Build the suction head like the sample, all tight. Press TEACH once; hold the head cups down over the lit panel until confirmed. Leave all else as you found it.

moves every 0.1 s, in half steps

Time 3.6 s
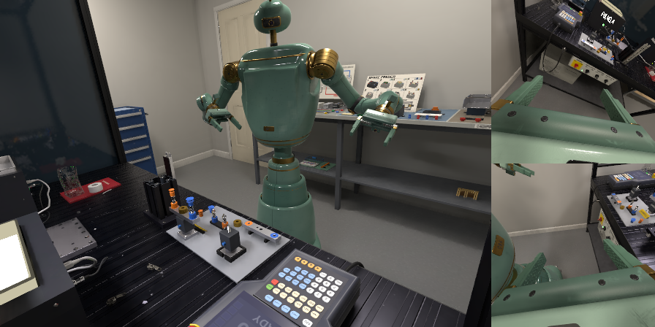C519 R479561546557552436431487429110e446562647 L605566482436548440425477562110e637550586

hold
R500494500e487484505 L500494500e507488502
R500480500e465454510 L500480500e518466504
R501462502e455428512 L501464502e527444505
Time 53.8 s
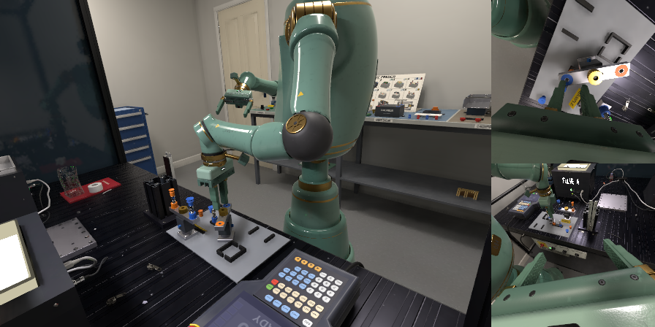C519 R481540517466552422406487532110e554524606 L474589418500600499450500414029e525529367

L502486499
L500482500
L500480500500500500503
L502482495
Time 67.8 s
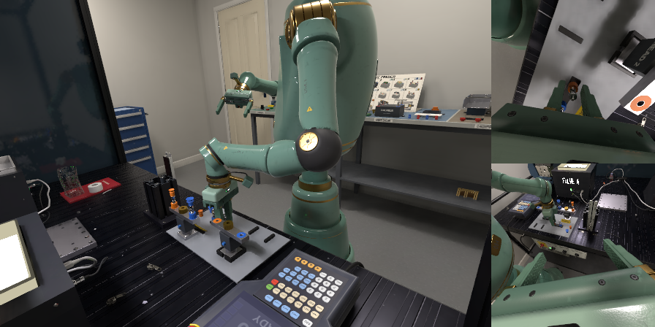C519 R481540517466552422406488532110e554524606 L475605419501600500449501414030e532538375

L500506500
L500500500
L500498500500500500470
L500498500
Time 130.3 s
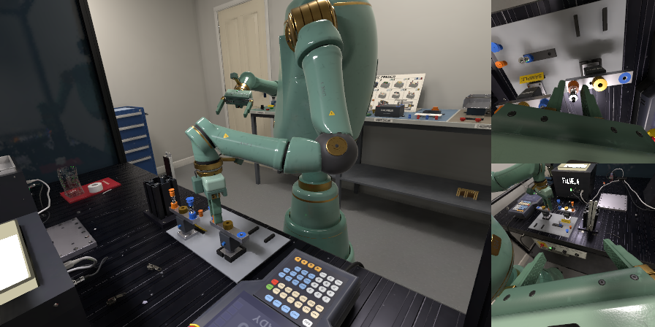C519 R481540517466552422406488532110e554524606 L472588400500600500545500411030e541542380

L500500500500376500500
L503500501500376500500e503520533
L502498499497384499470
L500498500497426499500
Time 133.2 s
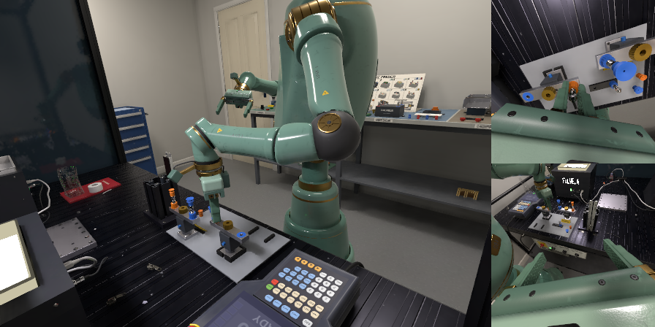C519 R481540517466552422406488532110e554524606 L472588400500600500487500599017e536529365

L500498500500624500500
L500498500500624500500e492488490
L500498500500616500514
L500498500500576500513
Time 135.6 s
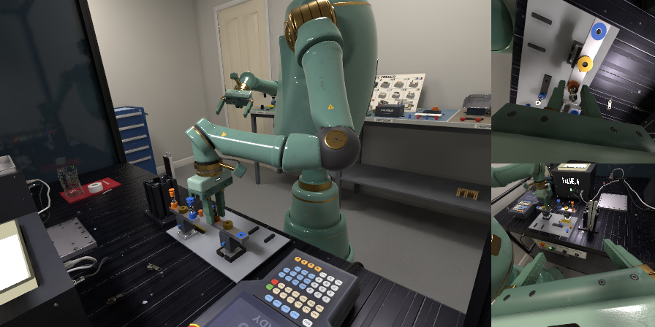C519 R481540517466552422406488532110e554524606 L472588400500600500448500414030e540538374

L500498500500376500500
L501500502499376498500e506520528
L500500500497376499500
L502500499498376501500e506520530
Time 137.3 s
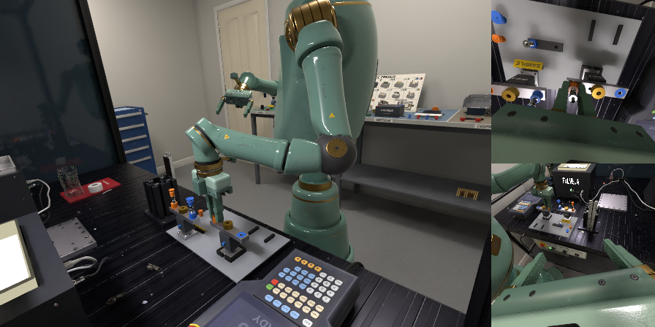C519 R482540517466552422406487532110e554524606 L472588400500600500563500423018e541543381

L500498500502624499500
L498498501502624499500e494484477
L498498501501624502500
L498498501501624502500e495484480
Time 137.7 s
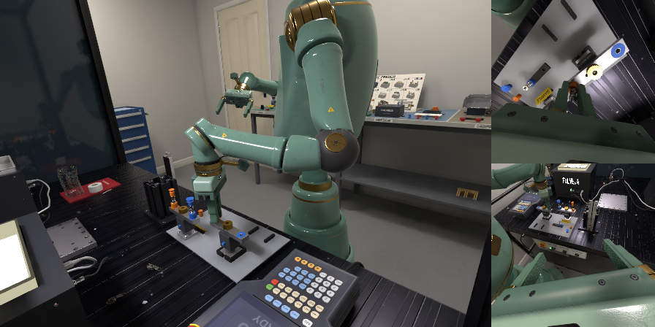C519 R481540517466552422406487532110e554524606 L472588400500600500469500405018e540539376

L498498501502624499500
L499498503502624499500e493484481
L501498502503624501500
L501498502503624501500e496486482
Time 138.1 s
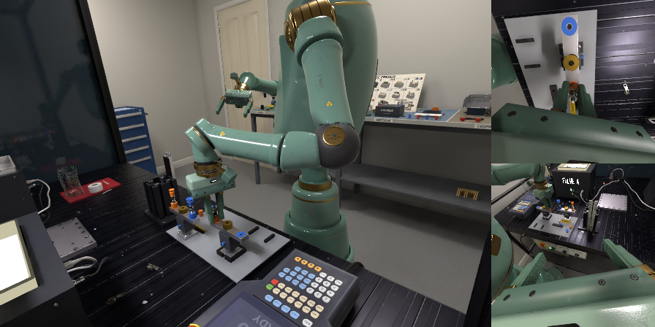C519 R481540517466552422406487532110e554524606 L472588400500600500406500465017e539536371

L500498500500626500500
L501498502500626500500e493486486
L500498500500624500500
L500498500500624500500e493486487
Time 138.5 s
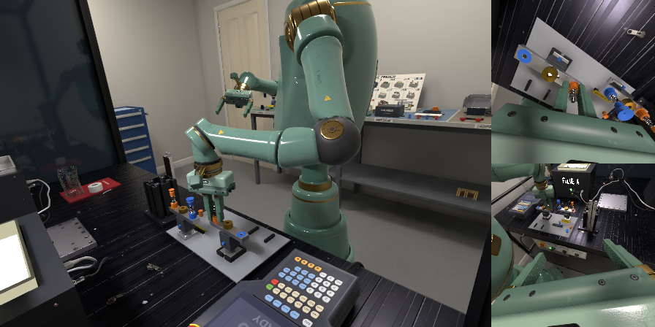C519 R481540517466552422406487532110e554524606 L472588400500600500409500542017e537532368

L500498500500624500500
L500498500500624500500e493486487
L500498500500624500500
L500498500500624500500e493486487
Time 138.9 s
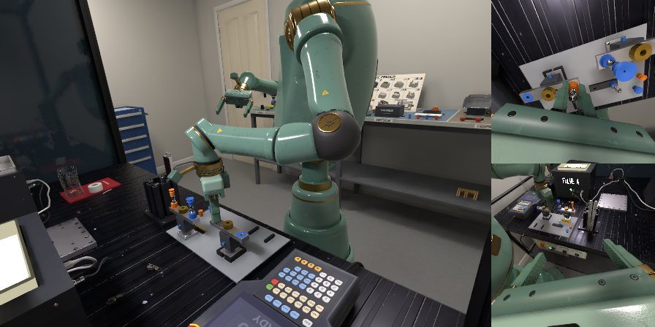C519 R481540517466552422406487532110e554524606 L472588400500600500487500599017e536529365

L500498500500624500500
L500498500500624500500e492488490
L499498498500616500515
L500498500500574500513
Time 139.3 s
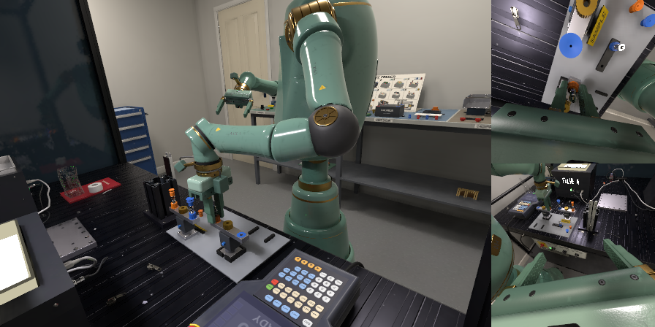C519 R481540517466552422406488532110e554524606 L472588400500600500568500574033e534526363

L502498499500530500500
L502500499
L500500500500492500500
L500500500500452500500e505510509
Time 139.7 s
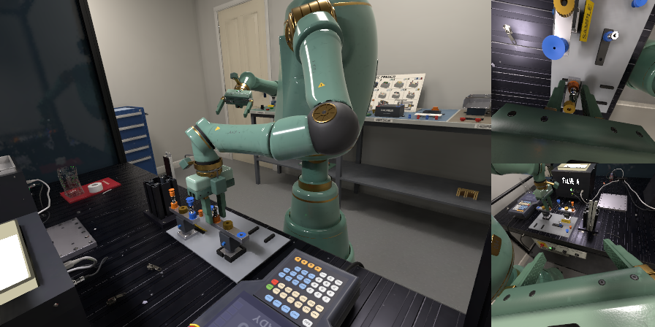C519 R481540517466552422406487532110e554524606 L472588400500600500576500565030e534525362

L500500500500410500500
L502500499500386500500e508516512
L502500499500382500500
L503500501500382500500e509516514
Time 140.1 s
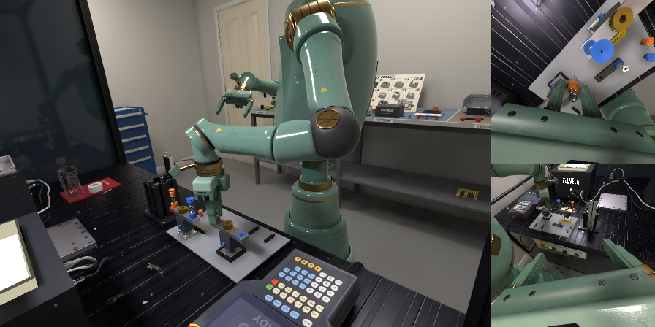C519 R481540517466552422406488532110e554524606 L472588400500600500513500599030e535528364

L500498500498382501500
L500500500498382501500e507516514
L500500500500382500500
L501500502500382500500e508518516
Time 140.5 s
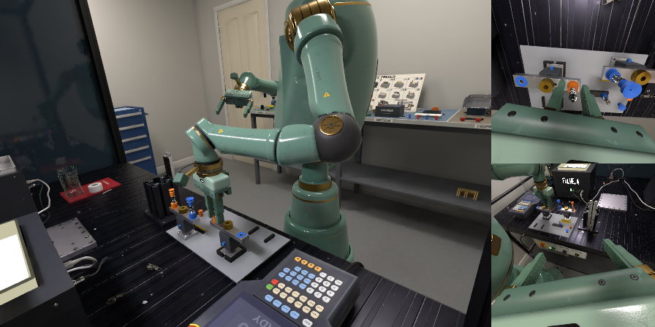C519 R481540517466552422406488532110e554524606 L472588400500600500434500575030e537531367

L500500500499384498500
L500500500500384500500e506518517
L500498500498382501500
L503500501500382500500e507518519
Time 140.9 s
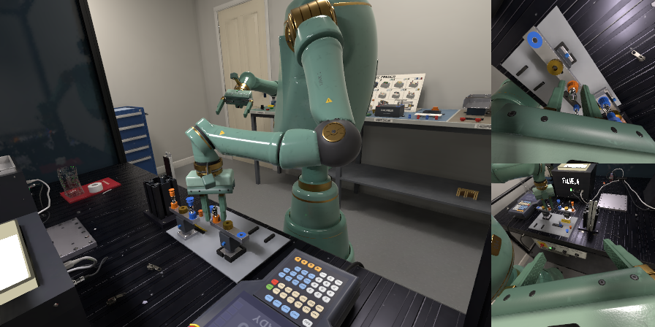C519 R481540517466552422406488532110e554524606 L472588400500600501401500511030e538534370

L500500500500382500500
L502500499499382498500e505518521
L500498500499382498500
L501500502500382500500e505516521
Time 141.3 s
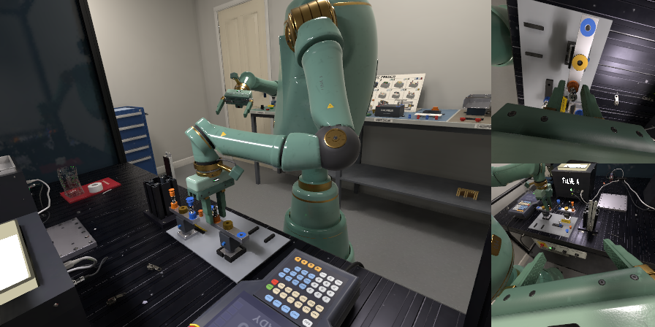C519 R481540517466552422406487532110e554524606 L472588400500600500434500425030e540538374

L500500500498382501500
L502500499498382501500e506518523
L502500499500384500500
L500500500500384500500e506520528
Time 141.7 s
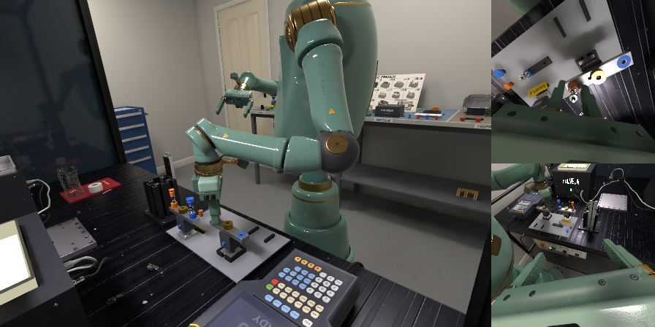C519 R481540517466552422406488532110e554524606 L472588400500600500513500401030e541541378

L500500500499382498500
L500500500499382498500e502520531
L500500500498382501500
L501498502498382501500e506520534
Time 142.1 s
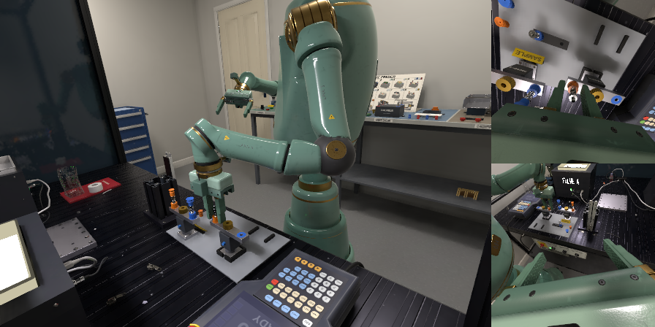C519 R481540517466552422406487532110e554524606 L472588400500600500583500444030e542545384

L501498502500390500470
L500500500500430500500
hold
hold
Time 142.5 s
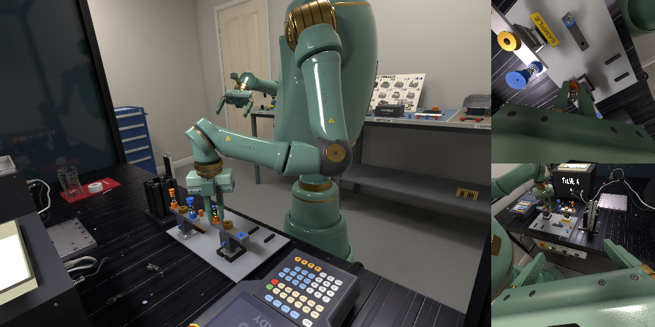C519 R481540518466552422406487532110e554524606 L472588400500600500600500493017e542547388

L502500499500508500500
L502500499500548500500e500494489
L500500500500590500500
L500500500500612500500
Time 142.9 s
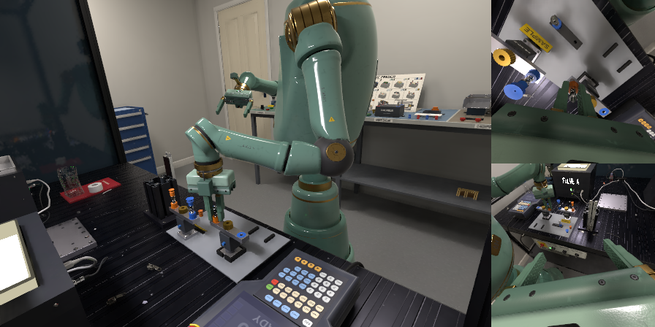C519 R481540517466552422406487532110e554524606 L472588400500600500592500462017e542546385

L499500498500616500500e496482472
L499500498500618500500
L500500500500618500500e496484476
L500500500502618499500
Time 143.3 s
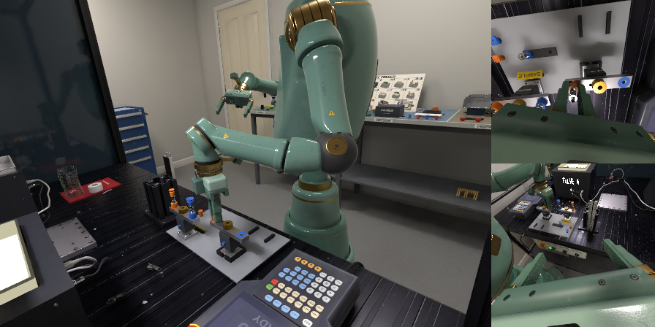C519 R482540517466552422406487532110e554524606 L472588400500600500542500409017e541542379

L500500500502618499500e494484477
L498500501503618501500
L498500501501618502500e495486480
L498500501500618500500
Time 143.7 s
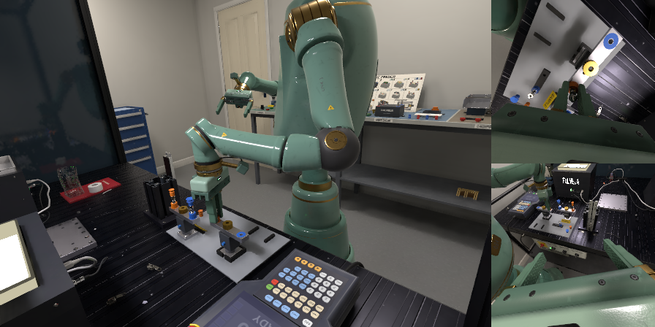C519 R482540517466552422406487532110e554524606 L472588400500600500450500413017e540538374

L500500500502616499500e494486483
L500500500502616499500
L500500500503618501500e497486486
L500500500500620500500
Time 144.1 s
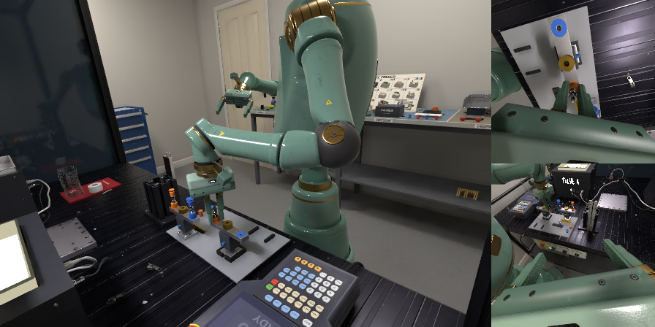C519 R481540517466552422406487532110e554524606 L472588400500600500405500469017e538535370

L501498502500618500500e495486485
L501500502500616500500
L500500500502618499500e495486487
L500500500502618499500
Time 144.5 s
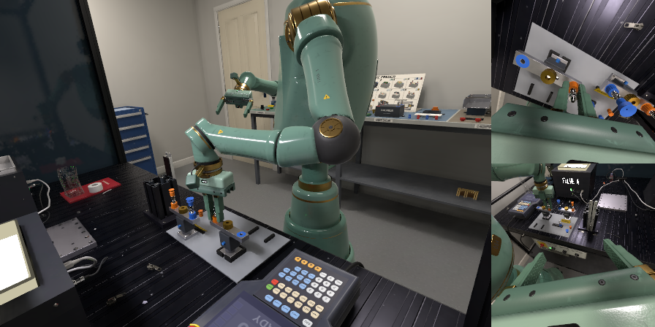C519 R481540517466552422406487532110e554524606 L472588400500600500420500560017e537532367

L500500500500618500500e496488489
L500500500501618502500
L500500500500618500500e496488489
L500500500500618500500
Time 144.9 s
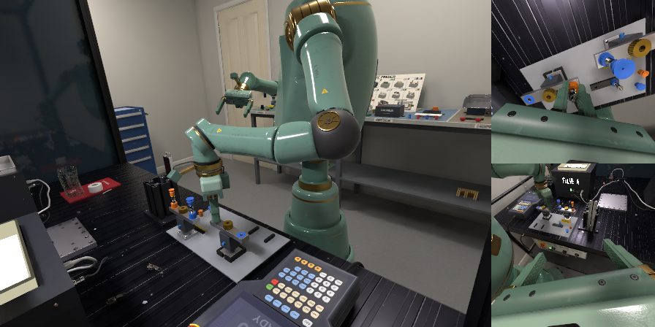C519 R481540517466552422406488532110e554524606 L472588400500600500492500600017e535529365

L500500500500618500500e494488489
L500500500502616499500
L500500500500610500500e495490491
L499500498500572500500
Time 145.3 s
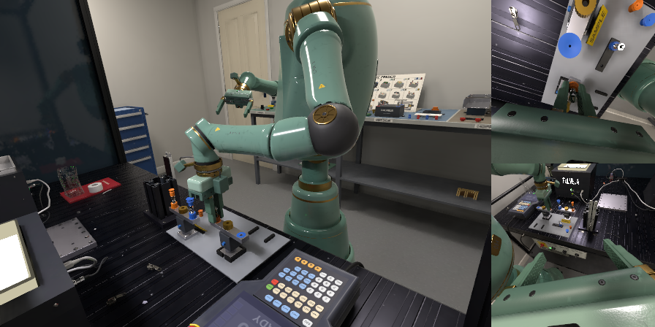C519 R482540517466552422406487532110e554524606 L472588400500600500561500579017e534526362

hold
hold
hold
L499500496498524501500
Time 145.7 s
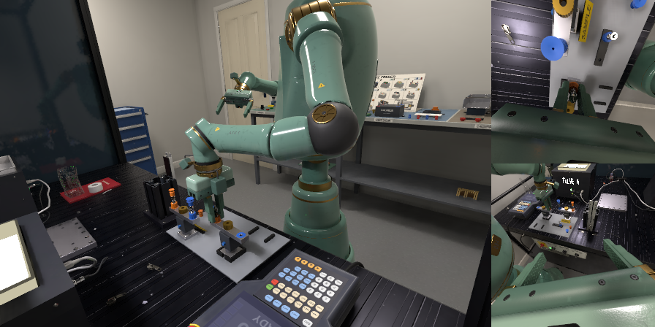C519 R482540517466552422406487532110e554524606 L472588400500600501576499565017e534526362

L499500496498542501500
L499500496499534503500
hold
L499500498500502500500
